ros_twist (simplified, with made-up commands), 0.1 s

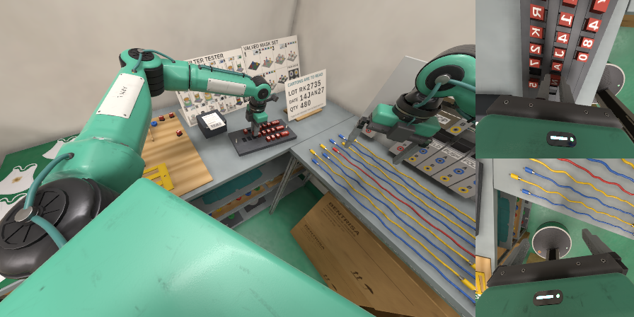R 560 -142 232, 0 0 -100, 0 -100 0, 110. L 658 249 58, -1 0 -100, -62 -78 1, 19. Base. Head 29 51. Camera 123 38 562, 55 31 -78, 49 -87 0

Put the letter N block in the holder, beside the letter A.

right_twist: {linear: {x: 0.000, y: 0.000, z: 0.000}, angular: {x: 0.00, y: 0.00, z: 0.00}}
right_gripper: {position: 0.110}
left_twist: {linear: {x: 0.002, y: -0.003, z: -0.011}, angular: {x: 0.00, y: 0.00, z: 0.00}}
left_gripper: {position: 0.000}
cmd_vel: {linear: {x: 0.000, y: 0.000}, angular: {z: 0.00}}
head: {pan: 0.00, tilt: 0.00}
